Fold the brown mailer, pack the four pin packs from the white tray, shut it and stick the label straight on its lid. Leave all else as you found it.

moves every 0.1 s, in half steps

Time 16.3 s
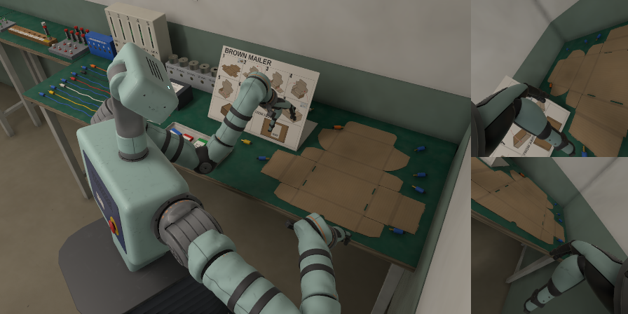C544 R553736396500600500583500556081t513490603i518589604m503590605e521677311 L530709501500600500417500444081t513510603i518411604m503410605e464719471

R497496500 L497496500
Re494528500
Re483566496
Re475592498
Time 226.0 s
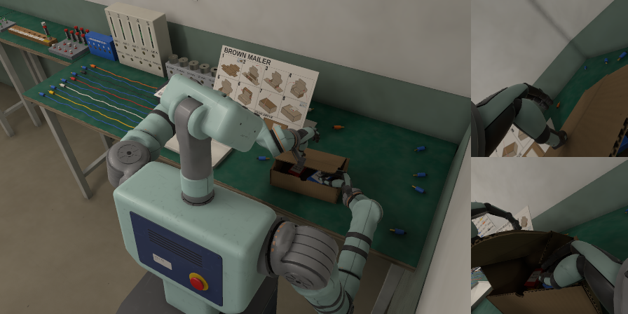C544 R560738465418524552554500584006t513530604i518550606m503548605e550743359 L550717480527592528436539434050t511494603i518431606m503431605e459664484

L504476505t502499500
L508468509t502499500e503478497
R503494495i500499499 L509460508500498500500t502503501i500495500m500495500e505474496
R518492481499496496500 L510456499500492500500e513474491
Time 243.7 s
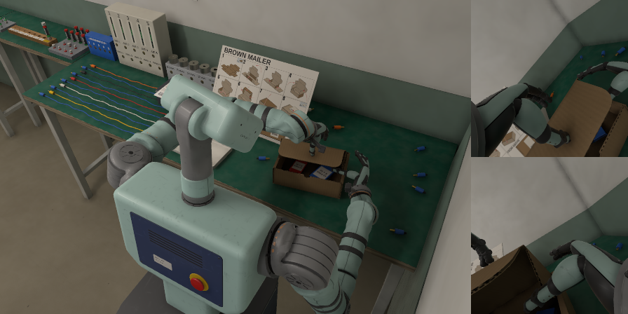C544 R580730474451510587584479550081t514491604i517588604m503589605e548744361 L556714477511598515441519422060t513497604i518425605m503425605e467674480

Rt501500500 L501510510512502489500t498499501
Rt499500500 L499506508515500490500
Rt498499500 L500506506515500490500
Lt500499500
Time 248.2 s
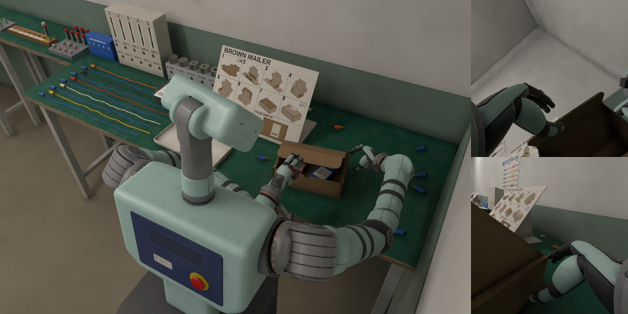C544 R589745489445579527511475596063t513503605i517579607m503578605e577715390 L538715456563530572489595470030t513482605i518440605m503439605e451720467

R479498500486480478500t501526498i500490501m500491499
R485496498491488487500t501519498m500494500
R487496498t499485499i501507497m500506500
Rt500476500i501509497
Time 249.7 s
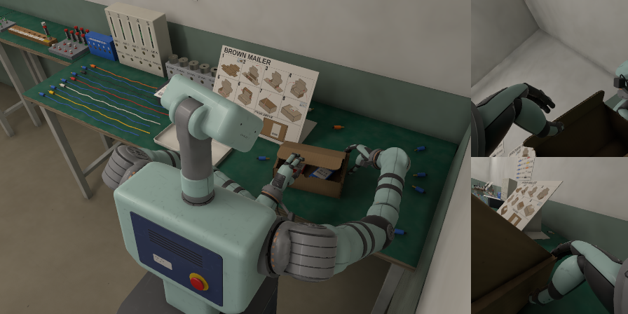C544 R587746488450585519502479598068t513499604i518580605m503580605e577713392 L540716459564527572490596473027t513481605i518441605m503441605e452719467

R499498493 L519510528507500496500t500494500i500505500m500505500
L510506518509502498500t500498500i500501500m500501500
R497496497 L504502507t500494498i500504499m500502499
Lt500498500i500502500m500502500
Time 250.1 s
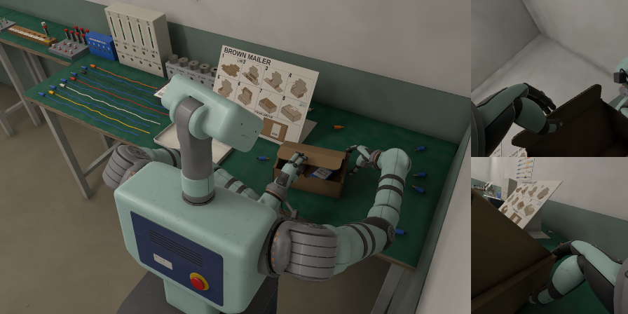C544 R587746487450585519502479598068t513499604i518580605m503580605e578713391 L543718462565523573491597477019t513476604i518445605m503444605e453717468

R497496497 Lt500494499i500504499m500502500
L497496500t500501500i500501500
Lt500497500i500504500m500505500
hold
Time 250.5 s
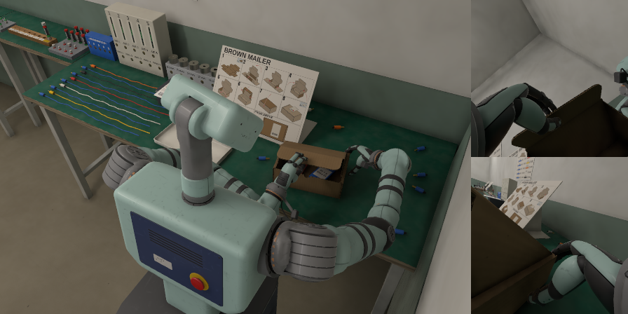C544 R587746487450585519502479598068t513499604i518580605m503580605e578713391 L543718462565523573491597477011t513472604i518449605m503448605e453717468

Li500504500m500505500
Lt500497500i500504500m500505500
Lt499497500i500504500m500505500
Lt499497500i500504500m500505500
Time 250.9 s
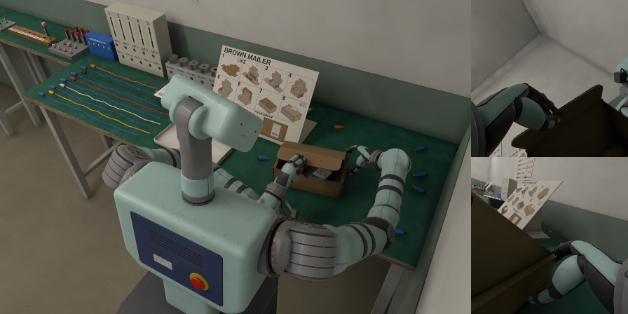C544 R587746487450585519502479598068t513499604i518580605m503580605e578713391 L543718462565523573491597477003t513469604i518454605m503454605e453717468

Lt500497500i500505500m500505500
Lt501500500i500503500m500501499
Lt501493497i499504498m500502498
Lt501485494i499507496m501504497
Lt502481492i499509495m501506497
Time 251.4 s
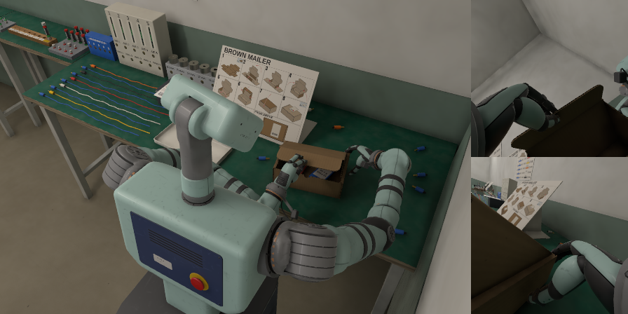C544 R587746487450585519502479598068t513499604i518580605m503580605e578713391 L543718462565523573491597477000t513468604i517456605m503455605e453717468

Lt502483493
hold
L497496500
L500486503497500500500e505488509
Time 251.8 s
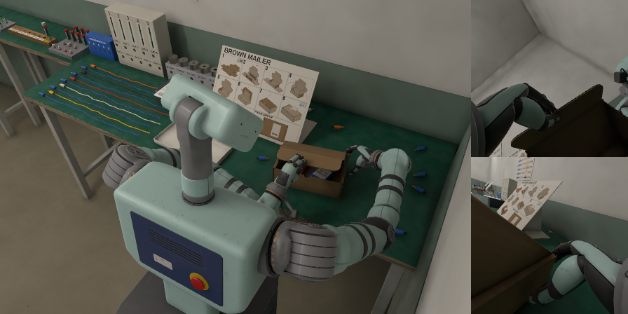C544 R587746487450585519502479598068t513499604i518580605m503580605e578713391 L543718462565523573491597477000t513467604i518456605m504455605e453717468

L502474511496500501500
L508454525491500502500
L512438538486500505500
L516432552482500507500e502450533
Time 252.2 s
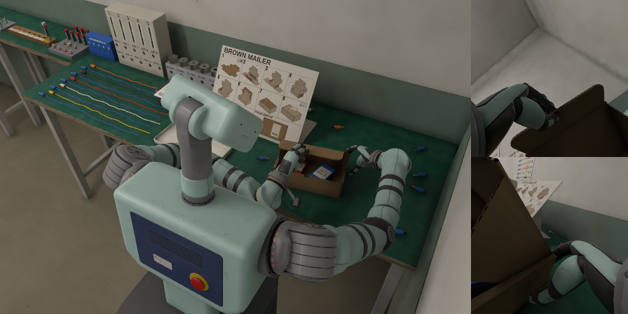C544 R587746487450585519502479598068t513499604i518580605m503580605e578714391 L545709468564530571489595470000t513466603i518456605m504456605e453712473

L521434561481500509500e503442534
L521446564486500505500e502446530
L521462561t501486494i499511495e500454524
L520482557504500499500e500464516
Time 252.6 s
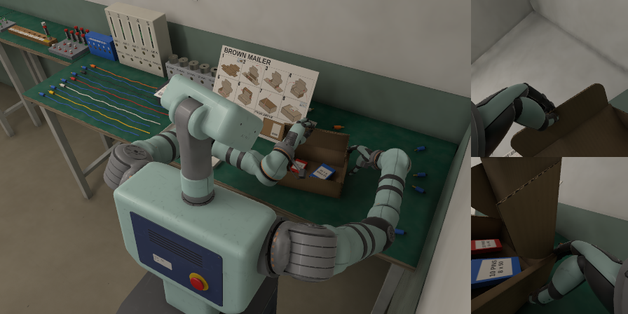C544 R587746487450585519502479598069t513499604i518581605m503580605e578713391 L550698481563539568485591461000t513465603i518455605m504455605e454700479

Ri500498501 L516502549514500495500e502478509
L514518541520500493500e504492502
L510528533523500490500e509504495
Ri501496501 L507534526525500489500
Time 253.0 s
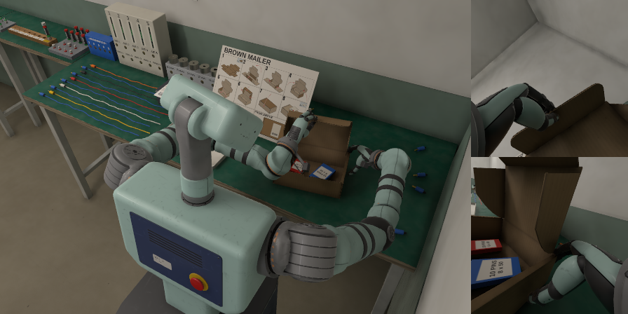C544 R587746487450585519502479598069t513499604i517582605m503580605e578713391 L553700491564526572491596474000t513465603i517455605m504455605e455697480

Ri501496501 L506538519525500492500t501487495i499512495m500508496
Ri501495500 L505536514522500494500
Ri500496500 L502532511517502496500
Ri500496500 L500520506510502496500
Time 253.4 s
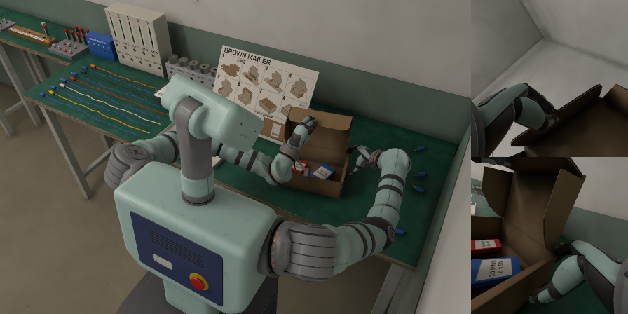C544 R587746487450585519502479598068t513499604i518580605m503580605e578713391 L555707495565510575496599491000t512467604i516456604m504455605e457701477

Ri500497501
hold
hold
L489500478
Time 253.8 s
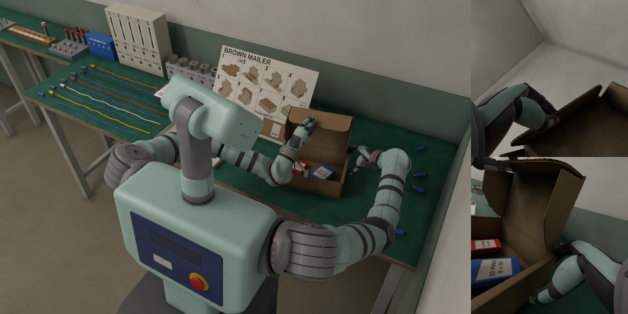C544 R587746487450585519502479598068t513499604i518580605m503580605e578713391 L555707495566508575497600492000t512467604i516457604m504455605e457702477

L480500456
L477504446e493518495
L477510443e495520491
L477512446t502483493i501509496e497524487
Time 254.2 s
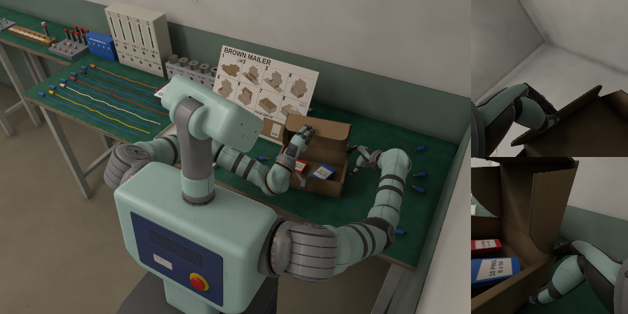C544 R587746487450585519502479598068t513499604i518579606m503580605e578713391 L551708484565508575497600492000t512468604i516457604m504455605e455705476

Ri499497500 L479514452t501487495i501507497m500506498e497524487
L484510466496498501500t500496498i500502499m500502499e498520489
L489504478491496502500t500501500i499500500m500499500e498514491
L485498471487496506500t500501500i499499500m500499500e496514493
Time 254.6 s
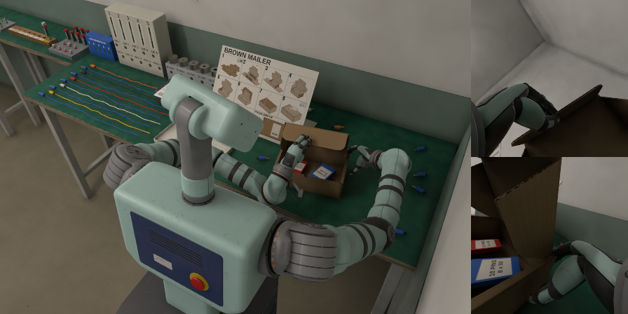C544 R587746487450585519502479598067t513499604i517578605m503580605e578713391 L548711477564512576496599488001t512469604i516456604m504454605e454709474

Ri500499500 L480492462479496510500t500501500i499498500m500498500e493516492
L486482472473496515500t500502500i500497500m500497500e497506497
L495472486473498518500t500506500i500493500m500493500
Ri500501500 L502470493473498521500t500511500i501487500m500488500
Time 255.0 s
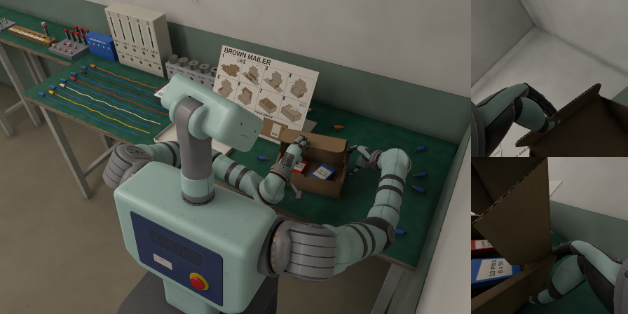C544 R587746487450585519502479598067t513499604i517578605m503580605e578713391 L546708471560533573485594470008t512472604i515452605m504450605e453711473

L505468496473498521500t501515500i501483501m500485500
L506468498473498521500t501517500i501481501m500483500
Ri500501500 L510470502473498521500t500517500i501483500m500483500e520486499
L514472507473500521500i501489500e526482499
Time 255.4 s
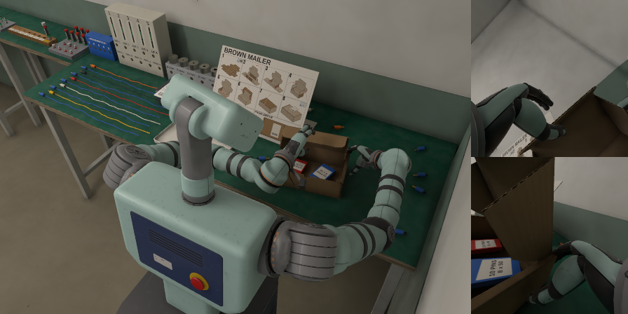C544 R587746487450585519502479598068t513499604i517579605m503580605e578713391 L548703471551557565471582451047t513490604i516431606m504431605e457709472

L515472511473498521500t500506500e526486496
L516476515473498521500i501498500e529486493
L519480518473498521500e529480493
L521486521473500521500
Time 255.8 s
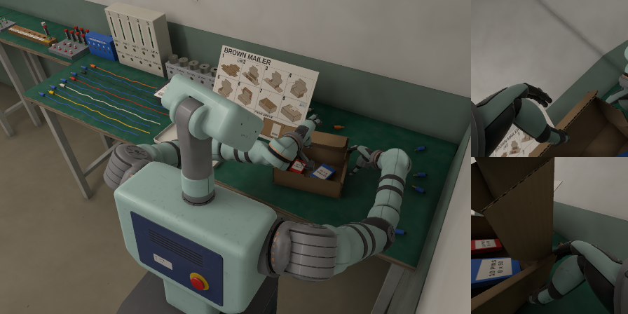C544 R587746487450585519502479598068t513499604i517579605m503580605e578713391 L552699474539577551459564435059t513496604i518425605m504425605e463706471

L521490524473500521500
L521496527472498519500
L521500527472498519500
L520504525473498521500e525458505
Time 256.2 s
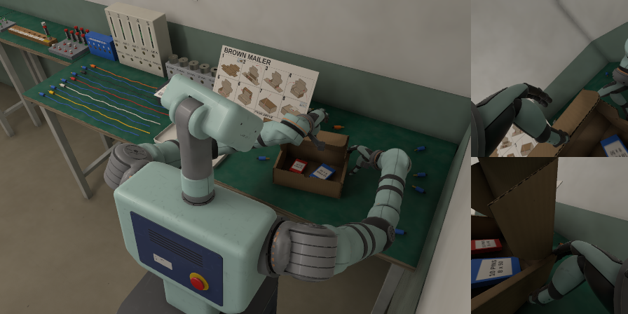C544 R587746487450585519502479598068t513499604i517579605m503580605e578713391 L557699479525591533451541423060t512497604i518425605m504425605e470701469

L520504525475500520500e522444513
L514504522475500520500e519444510
L509506516476498518500e518450505
L502502509485498510500t501498500e510470502
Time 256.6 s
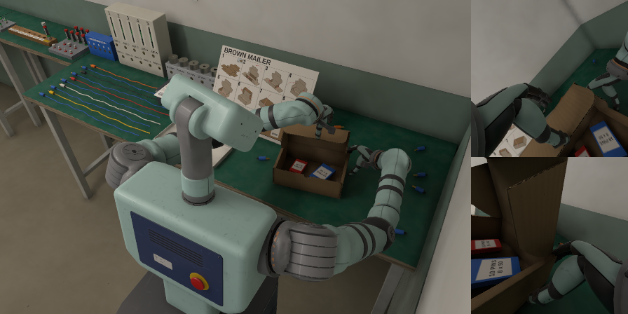C544 R587746487450585519502479598068t513499604i517579605m503580605e578713391 L560702483509599514447516417061t512498604i518425605m504425605e475689470

Lt502497500e503490500
hold
hold
L501496510498500501500t502497501
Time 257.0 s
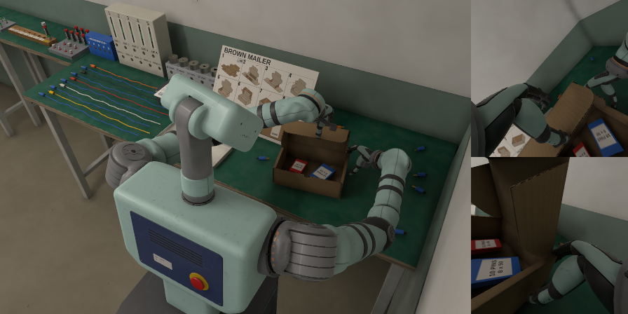C544 R587746487450585519502479598068t513499604i517579605m503580605e577713391 L560702484508599512447514417060t512497604i518425605m504425605e475688470

L506496519
L501508504497500500500
L491522484
L487528476t501497500
